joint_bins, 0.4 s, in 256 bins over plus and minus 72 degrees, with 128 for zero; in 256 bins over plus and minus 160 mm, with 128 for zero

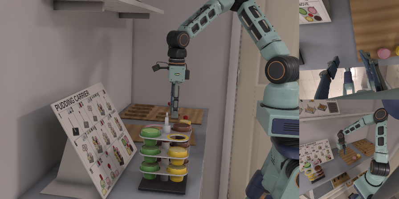R joints 44 36 67 117 -42 55 37, 445 65 155, 1 0 -100, 14 -99 0, 67. Torso joints 406. Base. Camera 368 1407 474, 13 -97 -20, -99 -14 3

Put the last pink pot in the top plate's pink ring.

152 126 126 139 126 119 118 124 128 128 128 128
